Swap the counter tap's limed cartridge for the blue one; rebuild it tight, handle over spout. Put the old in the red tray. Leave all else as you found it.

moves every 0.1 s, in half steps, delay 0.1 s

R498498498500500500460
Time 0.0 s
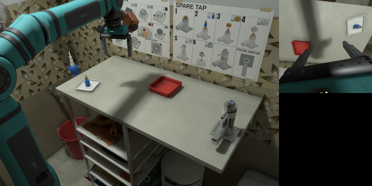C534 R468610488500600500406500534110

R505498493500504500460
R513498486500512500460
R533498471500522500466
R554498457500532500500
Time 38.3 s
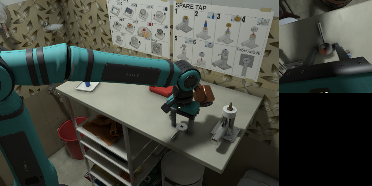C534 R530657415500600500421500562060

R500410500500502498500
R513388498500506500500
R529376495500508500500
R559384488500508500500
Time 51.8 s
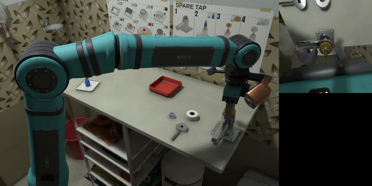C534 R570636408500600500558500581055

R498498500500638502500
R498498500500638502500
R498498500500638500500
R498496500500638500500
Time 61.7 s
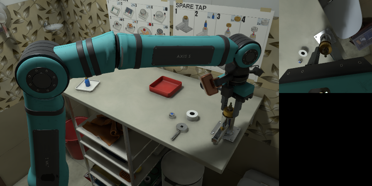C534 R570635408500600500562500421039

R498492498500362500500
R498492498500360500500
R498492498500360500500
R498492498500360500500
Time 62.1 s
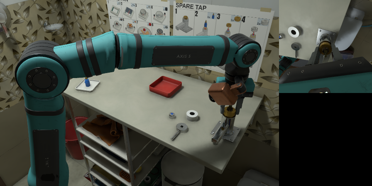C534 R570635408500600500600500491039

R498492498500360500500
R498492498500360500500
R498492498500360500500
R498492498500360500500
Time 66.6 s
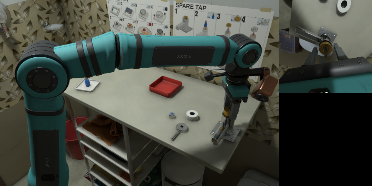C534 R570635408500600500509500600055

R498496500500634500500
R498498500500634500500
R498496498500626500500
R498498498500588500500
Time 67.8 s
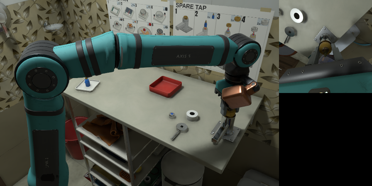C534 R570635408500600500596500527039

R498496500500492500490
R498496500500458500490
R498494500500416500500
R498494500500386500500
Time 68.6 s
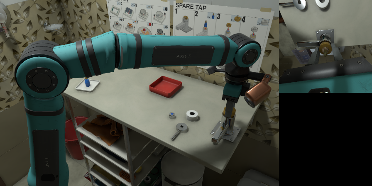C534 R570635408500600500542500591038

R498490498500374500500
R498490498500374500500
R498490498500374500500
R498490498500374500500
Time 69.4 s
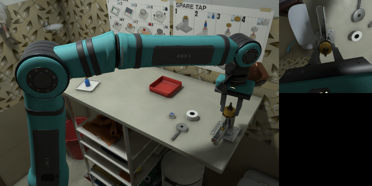C534 R570635408500600500411500546038

R498490498500374500500
R498490498500376500500
R498490498500376500500
R498490498500374500500
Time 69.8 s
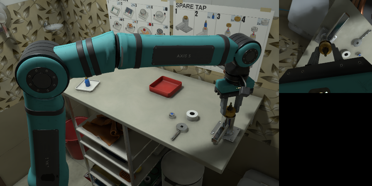C534 R570635408500600500404500473038

R498490498500378500500
R498490498500400500500
R498496498500428500500
R498498498500460500500
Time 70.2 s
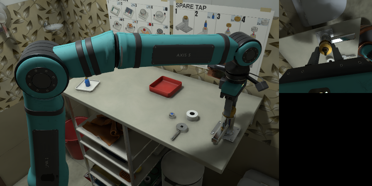C534 R570634408500600500442500418038

R498498498500482500500
hold
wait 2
R498488498500506500500
R498476498500512500500
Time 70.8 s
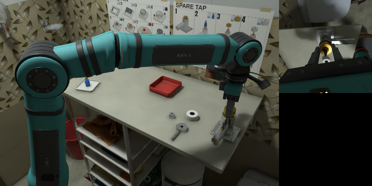C534 R570634408500600500453500412038

R498462498500520498500
R496452499500526498500
R496446499500530500500
R495444503500532500500
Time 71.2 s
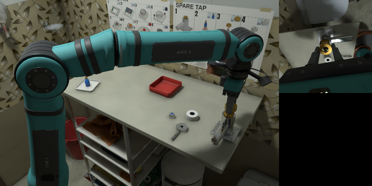C534 R570629408500600500445500417038

R493452515500532500500
R486462534500532500500
R473482560500532500500
R465502585500532500500
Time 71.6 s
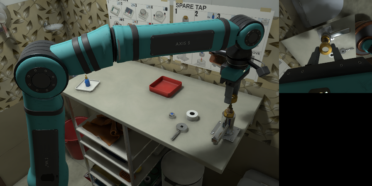C534 R569621410500600500430500429038

R458520602500532500500
R457532610500532500500
R457546606502532500500
R458560600502532498500
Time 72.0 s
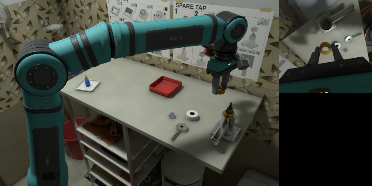C534 R563623427500600499417499444038

R466580581502532498500
R473596562500532500500
R483604538502532500500
R490602521502530500500
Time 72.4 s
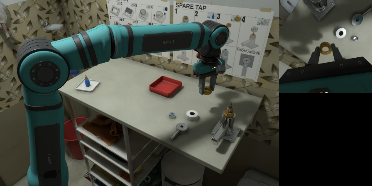C534 R557636442500600500408500461038

R495590507502526500500
R496576501500520500500
R498552500500512500500
R496528497
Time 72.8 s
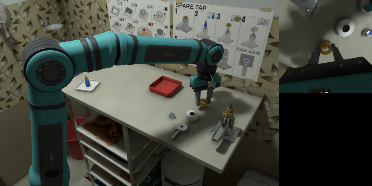C534 R556654445499600500403499477038

R498508498500502498500
R498500498500500498516
hold
R498498500500500500500
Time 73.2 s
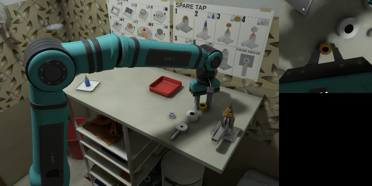C534 R556658445500600500402500479042

hold
hold
hold
R498480498500506500500
R498458498500512500500
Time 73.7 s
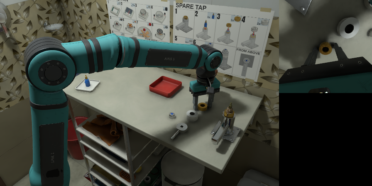C534 R556658445500600500402500479054

R498426498500522500500
R499404496500530500500
R503386484500536500500
R510380467500536500500
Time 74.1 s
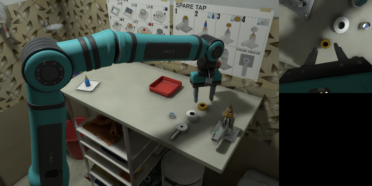C534 R556645445500600500400500493054

R518388440500536500500
R528404418500536500481
R536428399500536500500
R540446387500536500500
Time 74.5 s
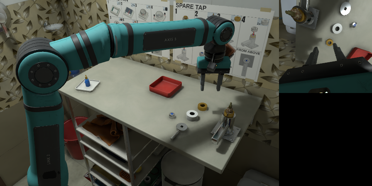C534 R560627434500600500401500515038

R538462385498536500500
R538472389498536498500
R530492408498536500500
R522514431498534500500
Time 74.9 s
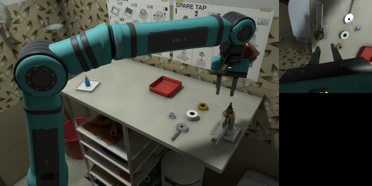C534 R567621415500600500407500536035

R513536460498534500500
R505548483498534500500
R499548496500530500500
R496540499500524498500
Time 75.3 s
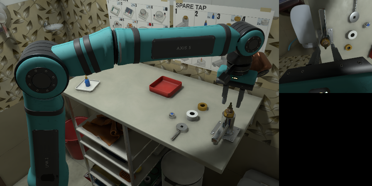C534 R570627408500600500416500555035

R496528499
R498518498
R498510500
R498504500500500500500
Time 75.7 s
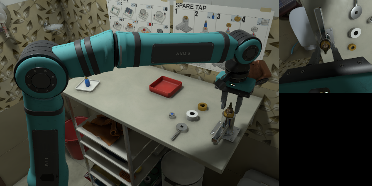C534 R570632408500600500421500562035

hold
hold
R498498498500500500464
hold
hold
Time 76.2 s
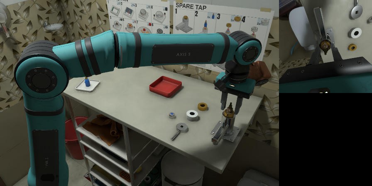C534 R570633408500600500421500562025

hold
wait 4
R498486500
R498474500
R496460499
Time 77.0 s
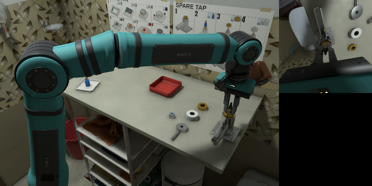C534 R570633408500600500421500562017

R496452501
R487448516500504500500
R476452534500510500500
R456468565500516500500
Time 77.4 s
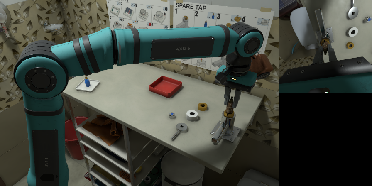C534 R570626409500600500422500562017

R440486587500520500500
R431504606500524500500
R428512611502524500500
R428516613502524500500
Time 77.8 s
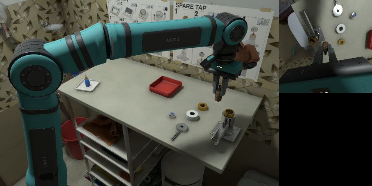C534 R561623422500600499429501570017

R426514611502524500500
R426514611502526500500
R426516611502526500500
R428516613502526500500
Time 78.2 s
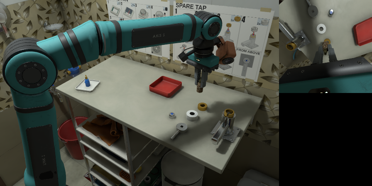C534 R549626442500600500440500580017

R428516613500524500500
R428516613500524500500
R428516611502524500500
R428520609502524500500
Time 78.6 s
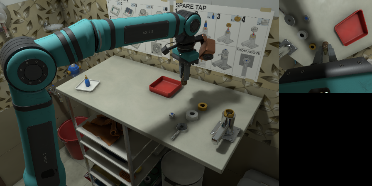C534 R537629462500600499453501588017

R431522604502526500500
R442530589502526500500
R453534571502524500500
R470532544502520500500
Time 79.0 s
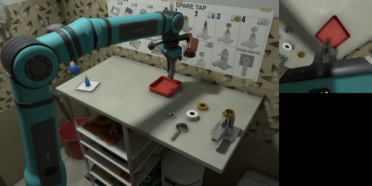C534 R525633481500600500467500594017

R482526521500516500500
R493516507
hold
hold
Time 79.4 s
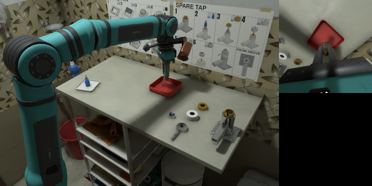C534 R521639486500600500477500597017

hold
R498520498
R498542498
R498554500
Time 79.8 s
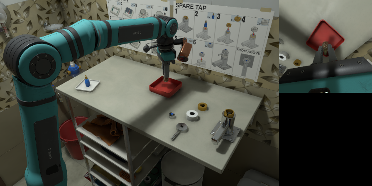C534 R521641486500600500477500597017

R498546500
R498532500
R496520497
hold
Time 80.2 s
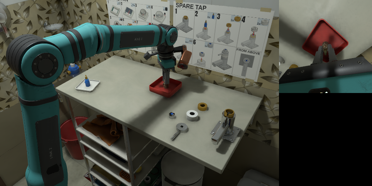C534 R522649487500600500477500597017

R498502500500500500519
R498498500
hold
hold
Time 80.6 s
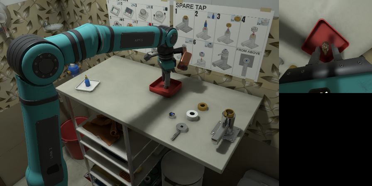C534 R522650487500600500477500597036

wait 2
R498486498500502500500
R498474498500504500500
R498450498502506500500
R494432499502508500500
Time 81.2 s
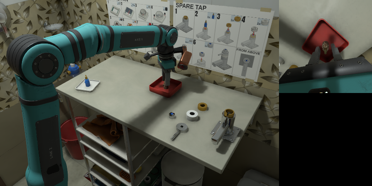C534 R522649486500600500478500598036

R477428502500510500500
R456438507500510500500
R423456513500510500500
R396470514500510500500
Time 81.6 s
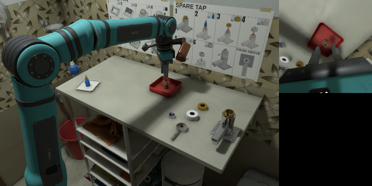C534 R519638487500600500484500599036

R377482517500510500500
R371490518500510500500
R371494518500510500500
R371496518500510500500
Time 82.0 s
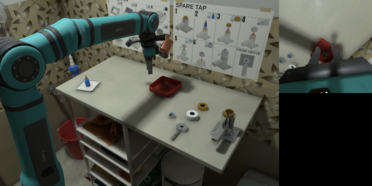C534 R500634490500600500490500599036

R371496520500510500500
R371496520500510502500
R371496520502510502500
R371496518502510502500
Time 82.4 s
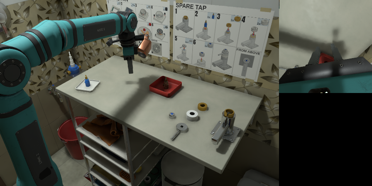C534 R478634494501600500496500600036

R371496518502510500500
R371494520500510500500
R371494520500510502500
R371496520500510502500
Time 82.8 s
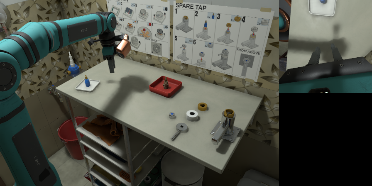C534 R455633497501600500502500600036

R373500519502510502500
R379502518502510502500
R396512514500510502500
R417520512500510502500
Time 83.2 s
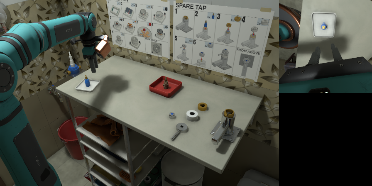C534 R433633501501600500508500600036

R448524509500508502500
R471522503
R490514500
hold
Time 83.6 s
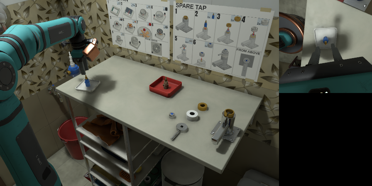C534 R422637503500600500513500599036

hold
R500498498500502500500
hold
hold
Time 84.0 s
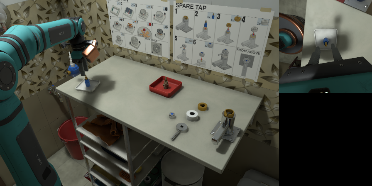C534 R422638503500600500514500599036

hold
hold
hold
R502498498
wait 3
R502522498
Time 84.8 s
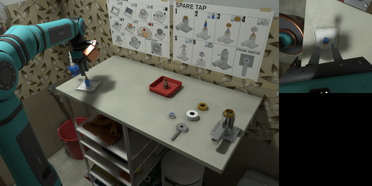C534 R422638503500600500514500599036

R502544500
R502558500
R500552500
R500538498
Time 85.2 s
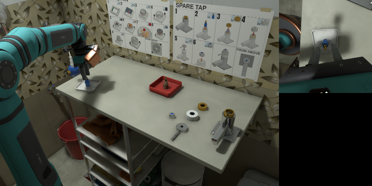C534 R422645503500600500514500599036

R500524498
R500512498
hold
hold
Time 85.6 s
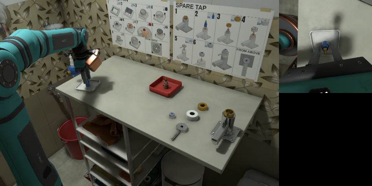C534 R422650503500600500514500599036

hold
R500496498500500500464
hold
hold
R498498498
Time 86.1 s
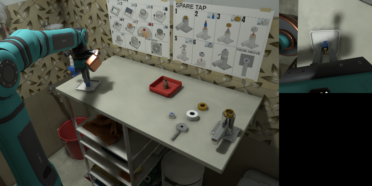C534 R422650503500600500514500599018

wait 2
R500498498
R500496498502498500500
R500492498502496500500
R500482498500492500500
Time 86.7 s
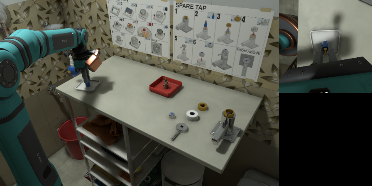C534 R422650503500600500514500599017

R500466498500488500500
R503448496500482500500
R514426488500480500500
R532412477500478500500
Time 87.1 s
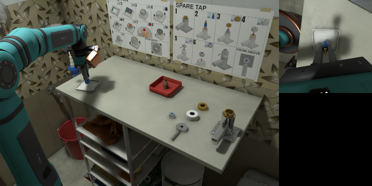C534 R423644503500600500506500600017

R562422460500478500500
R587442444500478500500
R605466433500480500500
R610478428500480498500
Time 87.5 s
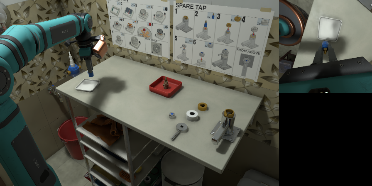C534 R433632496499600500492500600017

R612486426500480498500
R612488426500478498500
R614490426500478498500
R614492426498478498500
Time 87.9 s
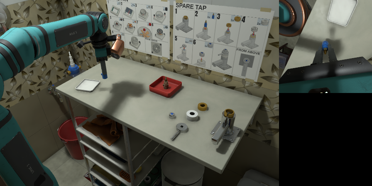C534 R453629484499600501480499598017

R614492426498480498500
R612490426498480498500
R612490426500480498500
R612490426500478498500
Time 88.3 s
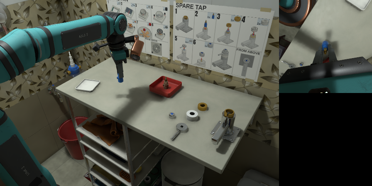C534 R472628471499600500468499595017

R612490426498478498500
R612490426498478498500
R614490426498480498500
R614490426500480498500
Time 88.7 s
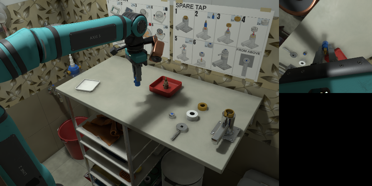C534 R492626459499600501455499590017

R614490426498480498500
R612490426498478498500
R612490426498478498500
R612492426500478498500
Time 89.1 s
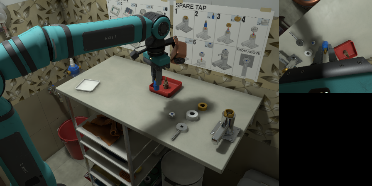C534 R511625446499600500445499583017

R612490426500478498500
R612490426498480498500
R612490428498480500500
R612490428498480500500
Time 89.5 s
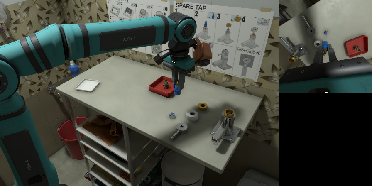C534 R531623434500600501434499575017

R612490428498478500500
R612490426498478498500
R612492426500478498500
R608494429500478498500
